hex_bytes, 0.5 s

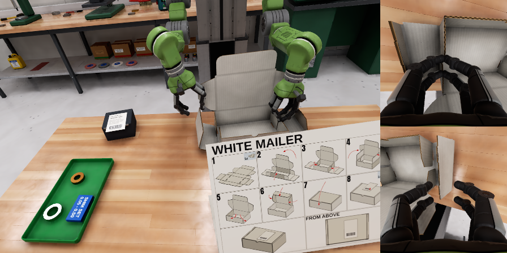R -32 455 665, 29 96 2, -96 29 -7, 41, tips 18 -29 147, 18 28 146, -18 30 147, -18 -30 147. L 285 522 655, -14 99 -3, -99 -14 -6, 0, tips 18 6 145, 18 -4 145, -18 -7 146, -18 3 146. Base. Camera 601, -6 63 77, 99 10 0

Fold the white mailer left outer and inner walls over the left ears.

7FCA657A38AA800808ADB8008008008007EB8038007F47FF80080C800803806802800800800FFF800800800800800800800800800800800800800800800
